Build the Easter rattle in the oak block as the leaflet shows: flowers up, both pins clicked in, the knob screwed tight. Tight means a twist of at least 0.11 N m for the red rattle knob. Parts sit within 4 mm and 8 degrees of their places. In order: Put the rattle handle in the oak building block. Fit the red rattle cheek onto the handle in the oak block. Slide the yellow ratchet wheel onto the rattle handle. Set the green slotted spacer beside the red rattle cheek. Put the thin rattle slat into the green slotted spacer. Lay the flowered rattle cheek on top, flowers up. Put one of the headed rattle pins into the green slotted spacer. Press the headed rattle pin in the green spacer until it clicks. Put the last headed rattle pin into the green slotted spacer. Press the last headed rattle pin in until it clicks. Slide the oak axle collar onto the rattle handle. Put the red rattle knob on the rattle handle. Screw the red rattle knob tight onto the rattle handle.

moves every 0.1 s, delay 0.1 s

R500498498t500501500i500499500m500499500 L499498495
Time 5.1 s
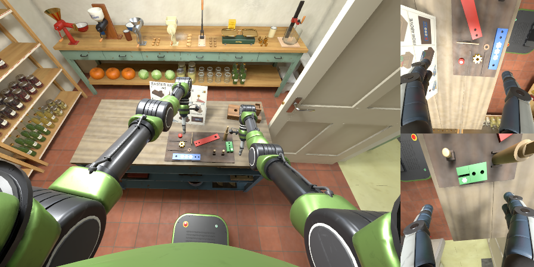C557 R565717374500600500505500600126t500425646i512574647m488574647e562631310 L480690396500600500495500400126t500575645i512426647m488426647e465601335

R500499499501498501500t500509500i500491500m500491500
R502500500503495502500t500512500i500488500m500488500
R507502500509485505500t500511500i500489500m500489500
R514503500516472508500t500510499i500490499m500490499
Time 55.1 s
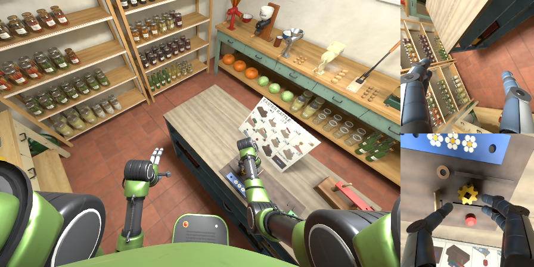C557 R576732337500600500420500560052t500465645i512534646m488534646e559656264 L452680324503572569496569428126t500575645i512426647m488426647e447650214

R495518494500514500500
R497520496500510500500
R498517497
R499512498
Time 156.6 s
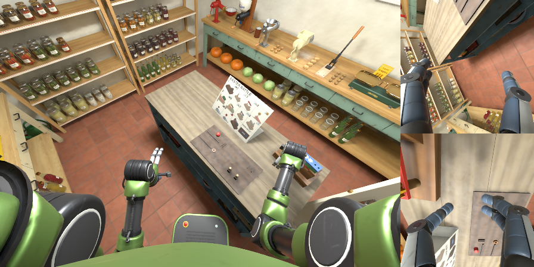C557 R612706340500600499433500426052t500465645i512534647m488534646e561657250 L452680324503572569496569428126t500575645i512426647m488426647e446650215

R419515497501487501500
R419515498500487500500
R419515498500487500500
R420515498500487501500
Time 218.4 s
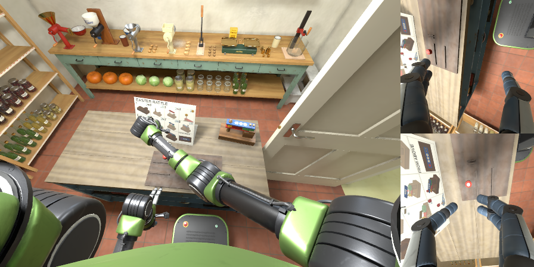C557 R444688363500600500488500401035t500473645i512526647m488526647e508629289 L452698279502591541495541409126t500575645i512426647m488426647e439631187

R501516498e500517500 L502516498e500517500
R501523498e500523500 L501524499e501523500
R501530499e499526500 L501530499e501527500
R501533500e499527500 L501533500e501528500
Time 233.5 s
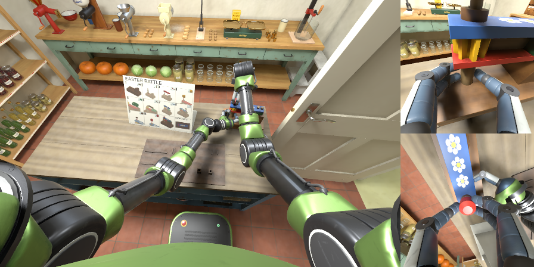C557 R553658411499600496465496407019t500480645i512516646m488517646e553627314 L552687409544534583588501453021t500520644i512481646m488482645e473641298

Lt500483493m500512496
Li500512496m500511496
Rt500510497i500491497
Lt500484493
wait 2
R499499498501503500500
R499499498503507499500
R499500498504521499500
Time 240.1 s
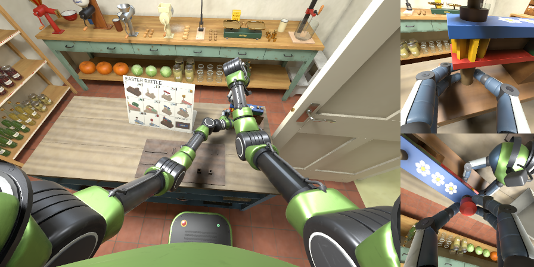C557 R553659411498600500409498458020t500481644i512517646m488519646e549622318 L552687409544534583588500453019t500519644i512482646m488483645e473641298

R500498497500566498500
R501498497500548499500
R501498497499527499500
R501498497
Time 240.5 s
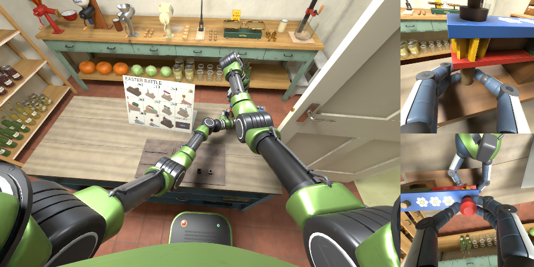C557 R553659410500600501403499523020t500481644i512517646m488519646e547607327 L552687409544534583588500453019t500519644i512482646m488483645e474641298

hold
hold
Lt500479492
hold
hold
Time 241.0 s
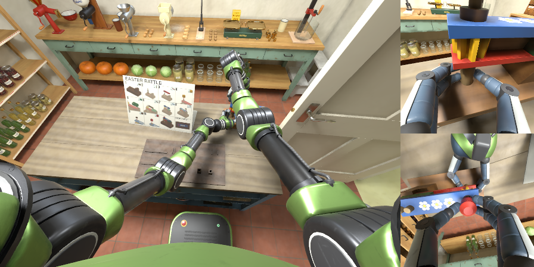C557 R553659410500600500404500528020t500481644i512517646m488519646e547604329 L552687409544534583588500453019t500519644i512482646m488483645e473641298

R500497498
hold
Lt500480492i500518493
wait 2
R500498498501497500500t500504499i500497499m500496499
R500498498501491500500t500499500i500499500m500499500 Li500517493m500516494
R499498499500473500500t500499500i500502500m500502500
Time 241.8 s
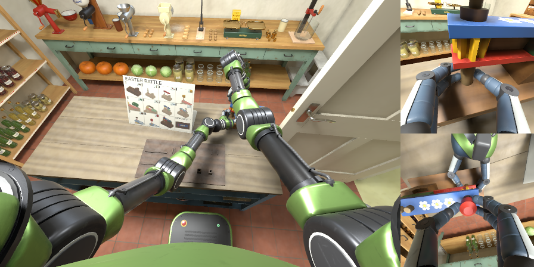C557 R553659410500600500404500527020t500481644i512517646m488519646e547604329 L552687409544534583588500453019t500519644i512482646m488483645e473641298

R499498499500454500500t500498500i500502500m500503500
R499499499500439500500
R500499498501433499500m500501500
R500499499501431499500
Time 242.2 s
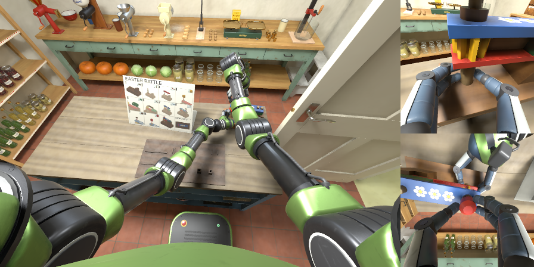C557 R553658411499600500401499486025t500478645i512519647m488521646e548614323 L552687409544534583588500453019t500519644i512482646m488483645e473641298

R500499499501430499500
R500499499501430499500
R500499499502434500500
R500499500502453500500
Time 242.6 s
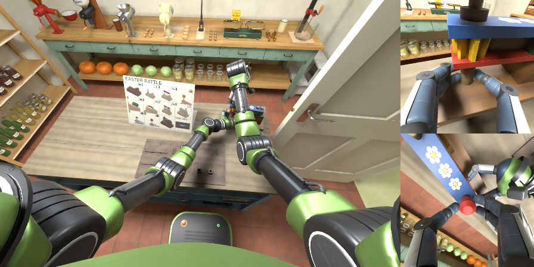C557 R553658411499600499440499420026t500478645i512520647m488521646e551626314 L552687409544534583588500453019t500519644i512482646m488483645e473641298

R500499500502474500500
R499499500501490500500
Rt500501500
hold
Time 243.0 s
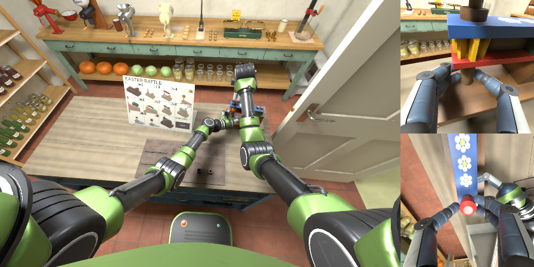C557 R553658411500600500478500402026t500478645i512520647m488521646e554630311 L552687409544534583588500453019t500519644i512482646m488483645e473641298

hold
R500499498500501500500t500503501m500495500
R500499498500502500500
R500499498500504500500t500504500
R499499499500510500500t500502499i500498499m500499499
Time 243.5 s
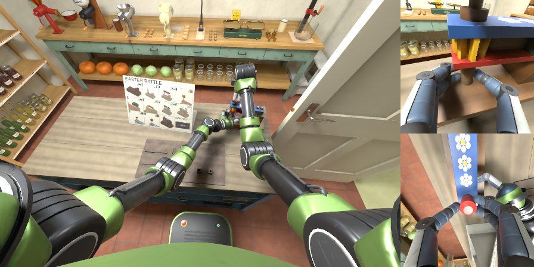C557 R553658411500600500478500403023t500480646i512520647m488519647e554630311 L552687409544534583588500453019t500519644i512482646m488483645e473641298

R499499499500528500500t500505498i500495499m500496499
R500499498499546500500t500508497i500492498m500493498
R500499498500560500500i500493498m500494498
R500499499500566499500t500508497m500494498
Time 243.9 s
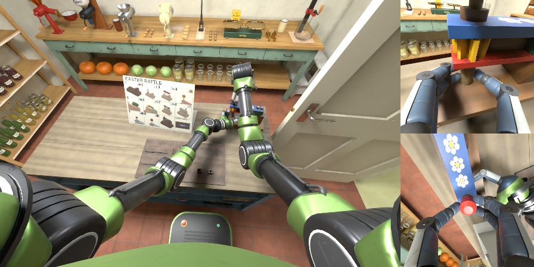C557 R553659411499600500454499411021t500481645i512519646m488518647e552628313 L552687409544534583588501453019t500519644i512482646m488483646e473641298

R500499499500569499500t500507497i500495498m500495498
R500499499500569499500t500508497i500494498
R500498498500569499500i500493498m500494498
R500498498500566499500
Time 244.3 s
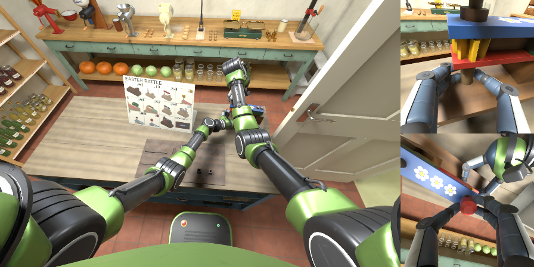C557 R553659411498600500406498467020t500481645i512519646m488518646e548619320 L552687409544534583588501453019t500519644i512482646m488483646e473641298

R501498497500548498500
Lt500481493
Rt500506498i500494498m500495498
Rt500505499i500495499m500496499
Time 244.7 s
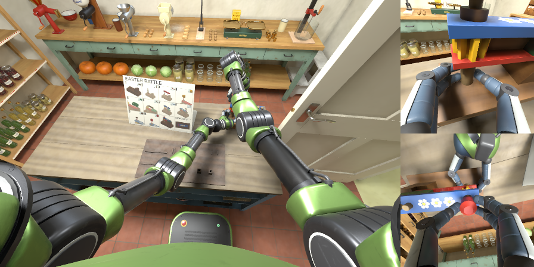C557 R553659410500600501403500526020t500481645i512519646m488518646e547605328 L552687409544534583588500453019t500519644i512482646m488483646e473641298

hold
hold
R499498499500497500500t500503499i500498499m500498499
R499498499500491500500t500500499i500500499m500499500 Lm500515494
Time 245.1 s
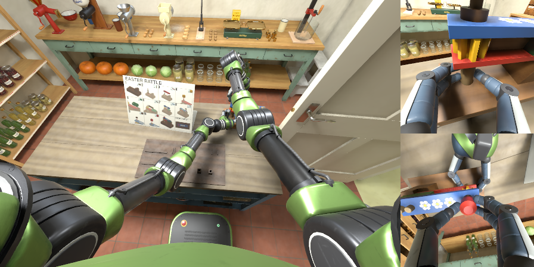C557 R553659410500600500404500527021t500481645i512519647m488518646e547605329 L552687409544534583588501453020t500519644i512482646m488483646e473641298

R499499499500473500500t500498500i500501500m500501500
R499499499500454500500t500498500i500502500m500502500
R499499498500439500500
R500499499500433500500
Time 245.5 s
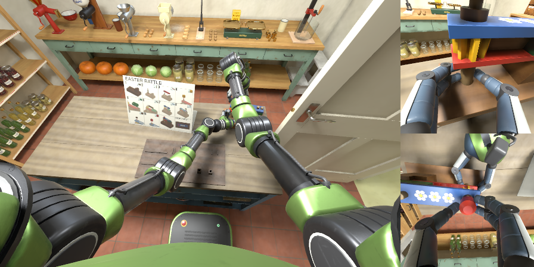C557 R553659411499600500400499495025t500478645i512520646m488520646e547611325 L552687409544534583588500453020t500519645i512482646m488483645e473641298

R500499499501431499500m500501500
R500499499501431499500
R500499499501430500500i500501500m500501500
R500498499501434500500t500499500
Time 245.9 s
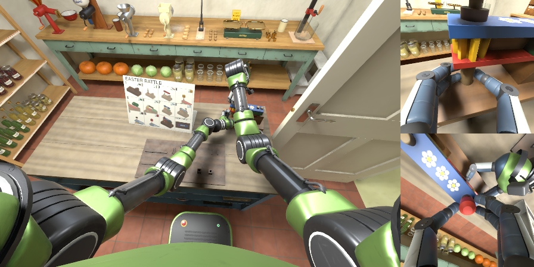C557 R553659411499600499433499426026t500478645i512521646m488521646e550624316 L552687409544534583588500453019t500519645i512482646m488483645e473641298

R500498500502452500500
hold
hold
Rm500501500
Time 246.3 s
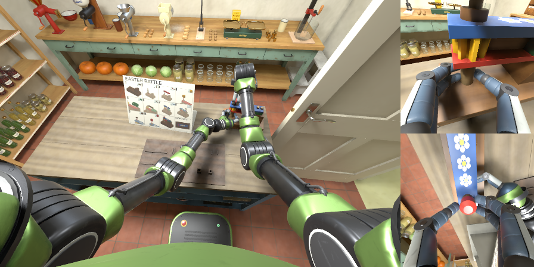C557 R553658411500600500477500403028t500477645i512522646m488522646e554630312 L552687409544534583588500453019t500519645i512482646m488483645e473641298

hold
R499499499500500500500
Rt500504500i500495500m500495500
R499499499500501500500m500495500
R499499498500503500500t500504500m500495500
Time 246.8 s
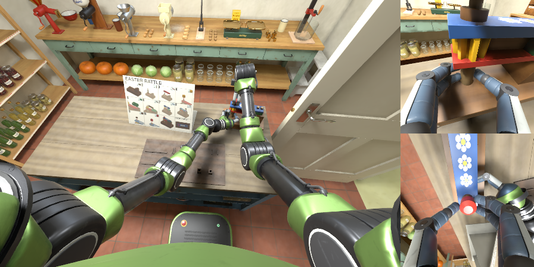C557 R553658411500600500478500402025t500479645i512520647m488520647e554630311 L552687409544534583588500453019t500519645i512482646m488483645e473641298

R500499498500506500500t500501500i500499500m500499500
R500500498500518500500t500504499i500497499m500498499
R500500498500537500500t500508497i500494498m500495498
R500500499500554500500t500510496i500493497m500493497
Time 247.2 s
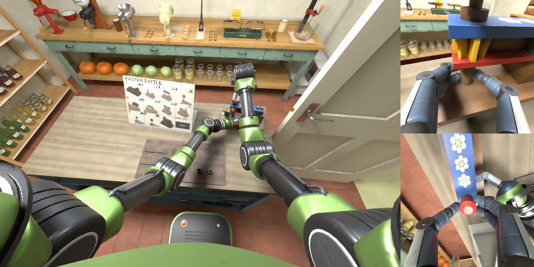C557 R553659411499600500467500406022t500480645i512519647m488519647e554630312 L552687409544534583588500453019t500519645i512482646m488483645e473641298

R500499499500564500500m500493498
R500499499500568499500i500493498m500493498
R500498499500569499500
R500498498499569499500
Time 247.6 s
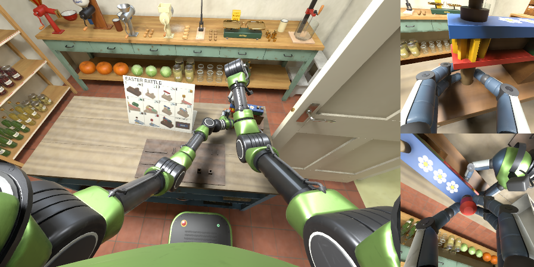C557 R553659411498600500414499449020t500481644i512518646m488518646e550624317 L552687409544534583588500453019t500519645i512482646m488483645e473641298

R500498498499569499500t500508498
R500498497499558498500
R501498497499537498500
hold
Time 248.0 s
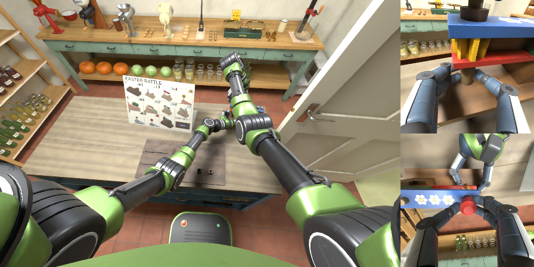C557 R553659411499600500402499519020t500481645i512518646m488518646e547608327 L552687409544534583588500453019t500519645i512482646m488483645e473641298

hold
hold
hold
R500498498500497500500t500506498i500495499m500495499
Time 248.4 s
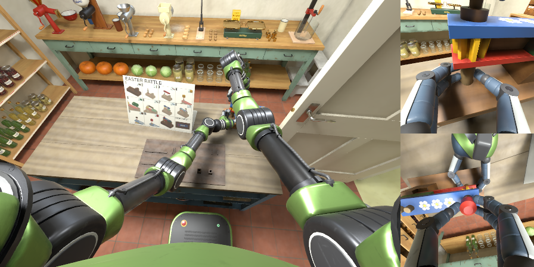C557 R553659410500600500404500527020t500481645i512518646m488518646e547604329 L552687409544534583588500453019t500519645i512482646m488483645e473641298

R499498498500491500500t500502499i500498499m500498499
R499499499501473500500t500499500i500501500m500501500
R499499499501454500500t500498500i500502500m500502500
R499499499500440500500t500498500i500502500m500503500
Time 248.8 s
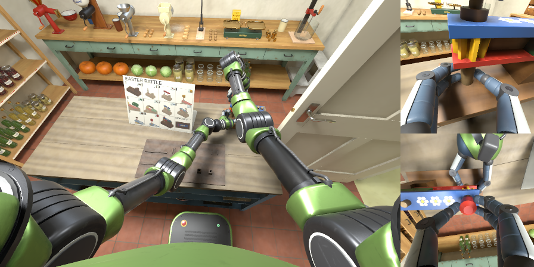C557 R553659410499600500401499511023t500480645i512519646m488519646e547607327 L552687409544534583588500453020t500519645i512482646m488483645e473641298

R500499499500433499500i500502500
R500499499501431499500 Lt500482493
R500499499501430500500
R500499499501430500500
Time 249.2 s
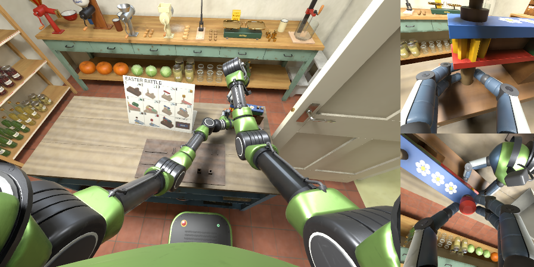C557 R553659411499600499419499441026t500478645i512521647m488522646e549621318 L552687409544534583588500453020t500519645i512482646m488483645e473641298

R500498499501434500500t500499500
R500498500502453500500
R500499500502474500500
hold
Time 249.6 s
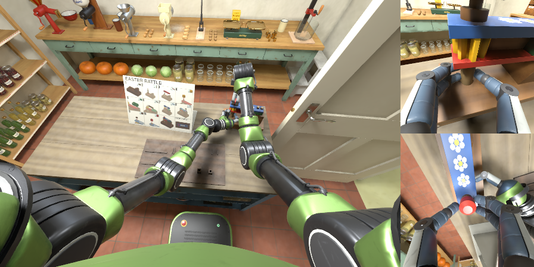C557 R553659411500600500473500404027t500477645i512522647m488522646e553629312 L552687409544534583588500453020t500519645i512482646m488483645e473641298

Ri500501500
hold
Rm500501500
Rt500504500i500495500m500496500
R499499498500501500500
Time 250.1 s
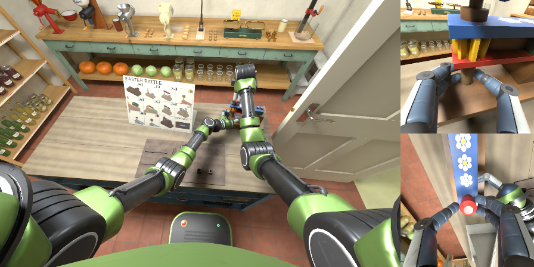C557 R553659411500600500478500402028t500477645i512522647m488522646e554630311 L552687409544534583588500453020t500519645i512482646m488483645e473641298

R499499498500503500500t500504500i500495500
R499499499500506500500t500499500i500500499m500495500
R500499499500518500500t500502499i500498499m500499499
R500499499500537500500t500506498i500495498m500497499
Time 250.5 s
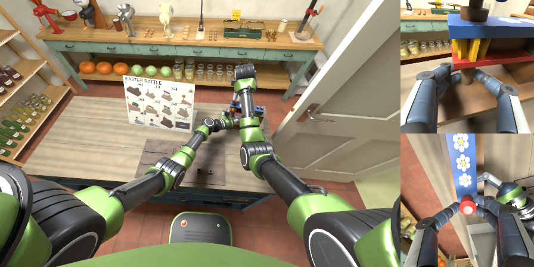C557 R553659411499600500474500403023t500479646i512520647m488518647e554630311 L552687409544534583588500453020t500519645i512482646m488483645e473641298

R500499498500554500500t500510497i500493498m500496498
R500499498500564499500t500507498i500494499m500497499
R500499498500568499500i500493498m500496499
R500498499500569499500t500507498i500492498m500495499
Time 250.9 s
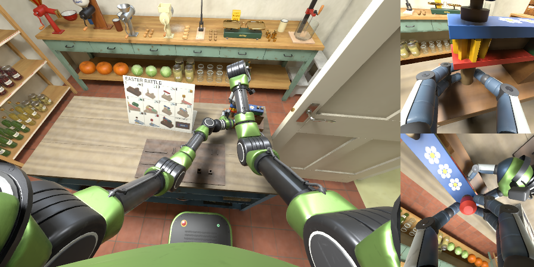C557 R553659411499600500425499434021t500481645i512519647m488518646e551626315 L552687409544534583588501453020t500519645i512482646m488483645e473641298

R500499499500569499500t500508497
R500498498499569499500t500509497i500491497m500494498
R500498497499557499500
R501498497500537498500m500495498
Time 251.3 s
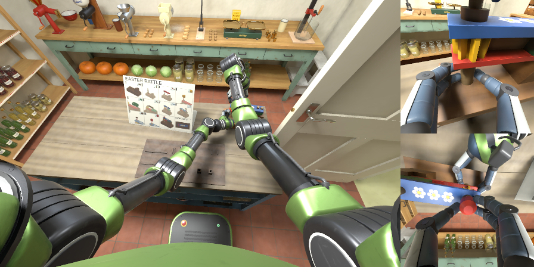C557 R553659411499600500400499505020t500481645i512519647m488517646e548613324 L552687409544534583588500453020t500519645i512482646m488483645e473641298

R501498497500517499500t500507498i500493498m500496499
Rt500505498i500494498m500497499
R500498498
hold
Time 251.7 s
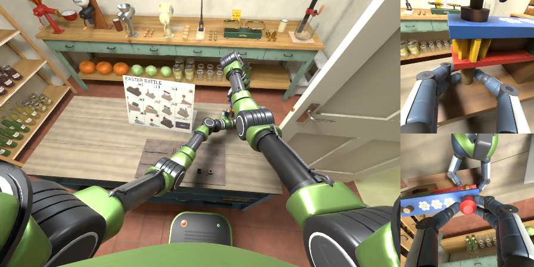C557 R553659410500600500404500528021t500480645i512519647m488518646e547605329 L552687409544534583588500453020t500519645i512482646m488483645e473641298

hold
R500498499500497500500t500505499i500495499m500498499
R500498498500491500500t500502500i500498500m500499500
R499498499500473500500t500499500i500501500m500501500
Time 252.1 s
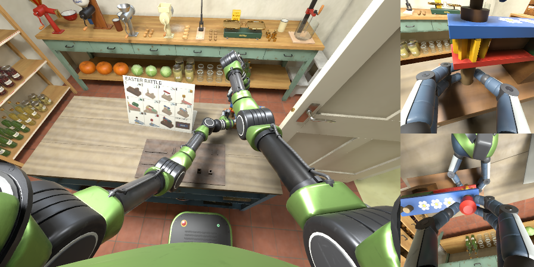C557 R553659410500600500404500526021t500480645i512519647m488518646e547604329 L552687409544534583588501453020t500519645i512482646m488483645e473641298

R499499499500454500500t500498500i500502500m500502500
R499499499500439500500m500502500
R500499499501433499500
R500499499501431499500
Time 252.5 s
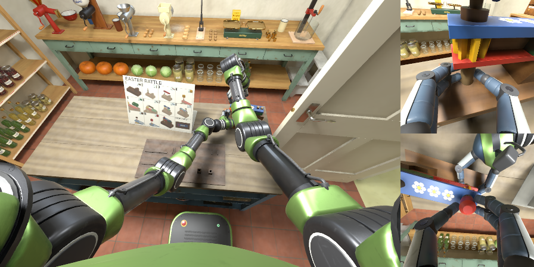C557 R553659411499600499403498476026t500478645i512521647m488520646e548614323 L552687409544534583588500453020t500519645i512482646m488483645e473641298

R500499499501430499500
R499499499501430500500
R500499499502434500500i500501500m500502500
R500499500502453500500
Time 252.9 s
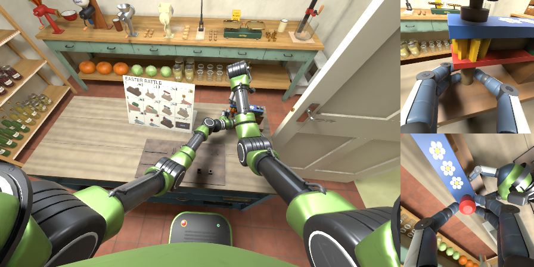C557 R553659411500600499448499414026t500478645i512522647m488520646e551626314 L552687409544534583588500453020t500519645i512482646m488483645e473641298

R500499500502474500500
hold
Rt500499500
hold
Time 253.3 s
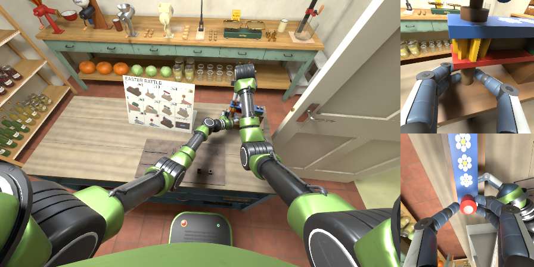C557 R553659411500600500478500402027t500478645i512522647m488522646e554630311 L552687409544534583588500453020t500519645i512482646m488483645e473641298

hold
Rt500504500i500494499m500496500
R500499498500501500500
R500499498500504500500t500504500m500496500
R499499498500510500500t500499500i500501500m500496500
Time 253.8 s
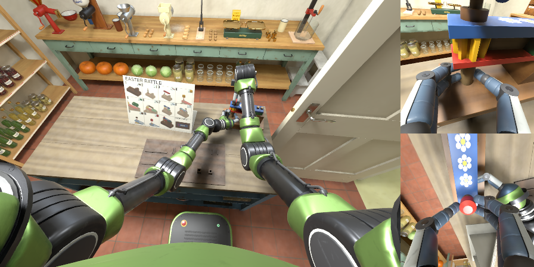C557 R553659411500600500478500403023t500479645i512520647m488519646e554630311 L552687409544534583588500453020t500519645i512482646m488483645e473641298

R499499498500528500500i500501500m500495500
R500499498499547500500t500502500i500498500m500499500
R500499499499561500500t500507498i500495499m500498499
R501499499500567499500t500508498
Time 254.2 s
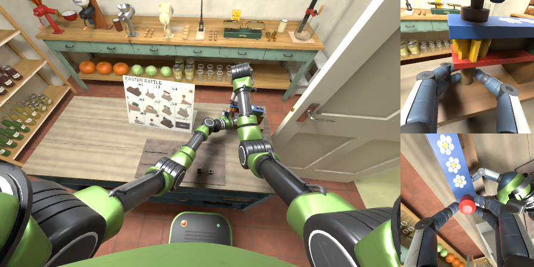C557 R553659411499600499446499416023t500478646i512520647m488518647e552629312 L552687409544534583588501453020t500519645i512483645m488483645e473641298

R500499499500568499500t500506498
R500499498500569498500t500505498m500495498
R500498498500569499500t500506498i500496499m500494498
R500498498500565498500t500507498i500495498m500493498
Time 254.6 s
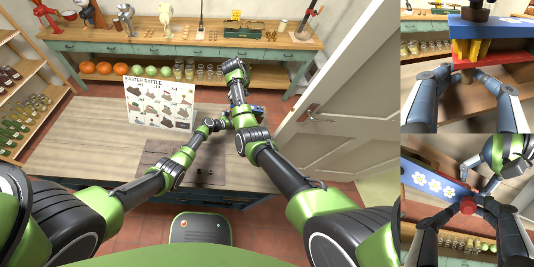C557 R553659411498600500403498477021t500480645i512518647m488518647e548619320 L552687409544534583588501453019t500519645i512482646m488483645e473641298

R501498498500547498500t500508498i500494498m500493498
Rt500509497
R500498497500510500500
Rm500493497
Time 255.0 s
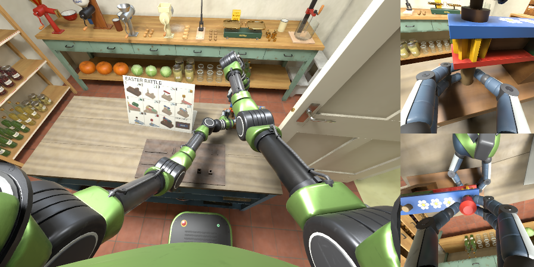C557 R553659410500600500404500526020t500481645i512518646m488518646e547605328 L552687409544534583588500453019t500519645i512482646m488483645e473641298

R500497498500501500500
hold
hold
R499498498
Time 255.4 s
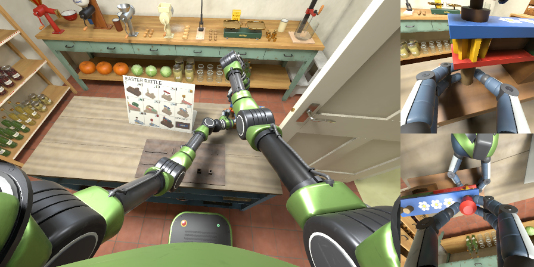C557 R553659410500600500404500528020t500481645i512518646m488518646e547604329 L552687409544534583588501453019t500519645i512482645m488483645e473641298

R499498498500498500500t500504499i500497499m500496499
R499498498500496500500t500501500i500499500m500500501
R499498499500483500500t500498500i500502500m500502500
R499499499500463500500t500497500i500503500m500503500
R499499499500445500500m500502499
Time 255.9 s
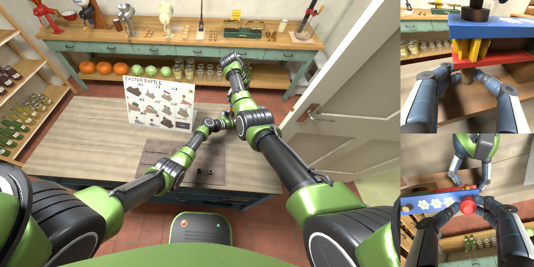C557 R553659410500600500403500522022t500479645i512519647m488519647e547605328 L552687409544534583588500453020t500519645i512482646m488483645e473641298

R500499498500435500500
R500499499501432500500
R501499499501431500500
R500499499501430499500i500501500m500501500
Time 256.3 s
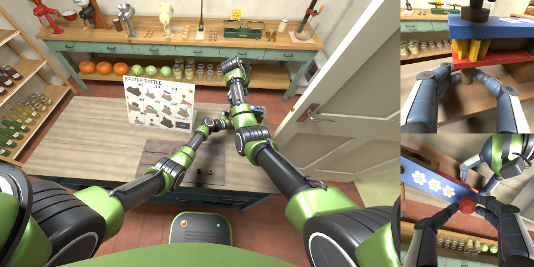C557 R553659411499600499409499458027t500477645i512521646m488521646e549620319 L552687409544534583588500453020t500519645i512482646m488483645e473641298

R500499499502430499500
R500499500502442500500
R500499500502464500500
R500498500501483500500
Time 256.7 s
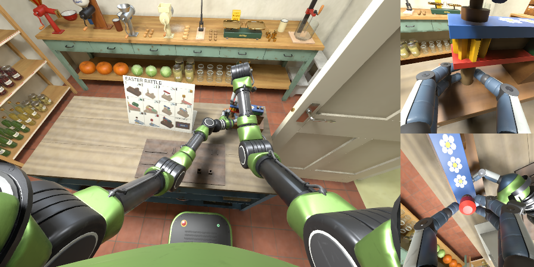C557 R553659411500600499464499407028t500477645i512522647m488522646e553629312 L552687409544534583588500453020t500519645i512482646m488483645e473641298

Rt500499500
Rm500501501
hold
Rt500504500i500496500m500497500
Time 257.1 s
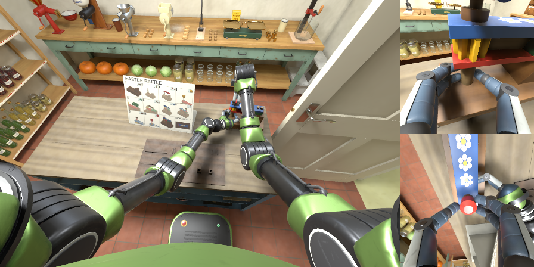C557 R553659411500600500479500402029t500476645i512522647m488522646e554630311 L552687409544534583588500453020t500519645i512482646m488483645e473641298

R499499498500501500500i500495500m500495500
R499499498500502500500t500505500i500495500m500495500
R499499498500505500500t500502500i500498500m500495500
R500499499500510500500t500503499i500498499m500498499
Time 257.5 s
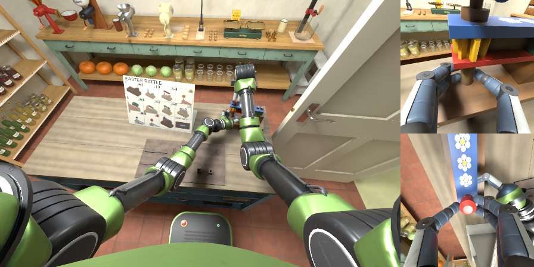C557 R553659411500600500477500403023t500479646i512519647m488519647e554630311 L552687409544534583588500453020t500519645i512482646m488483645e473641298

R500500499500527500500t500507497i500495498m500496498
R500500499500546500500t500510496i500493497m500494497
R500499498500560500500
R500499498500567499500i500493498m500493498
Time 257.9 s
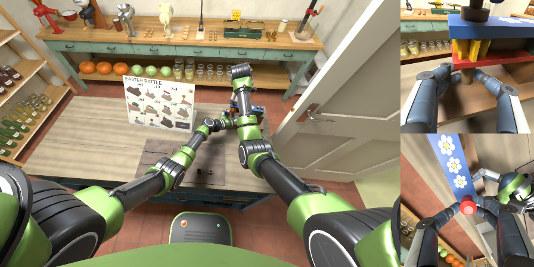C557 R553659411499600499447499415020t500481645i512518646m488518646e552628313 L552687409544534583588501453019t500519645i512482646m488483645e473641298

R500499498500569499500
R500499499500570499500
R500499498500570499500
R500498498500566499500
